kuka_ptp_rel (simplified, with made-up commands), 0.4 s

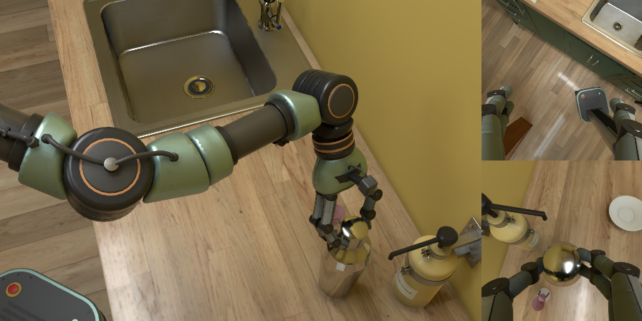R joints 10 65 58 -146 88 5, 321 -798 207, -27 -42 -87, -85 53 1, 37, tips 0 -28 145, 12 26 146, -12 26 146. L joints 37 107 141 -65 89 -56, 330 327 526, 32 -1 -95, -23 -97 -7, 126, tips 0 75 145, 12 -74 147, -12 -74 147. Torso joints 937. Camera -120 -820 966, 52 26 -81, 44 -90 0

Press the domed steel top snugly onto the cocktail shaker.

R: PTP_REL {A1 0.53, A2 -0.58, A3 -0.81, A4 -0.71, A5 -0.42, A6 -0.39}
R: GRIP(21.8)
L: PTP_REL {A1 -0.44, A2 1.35, A3 -0.02, A4 0.56, A5 -1.21, A6 -0.47}
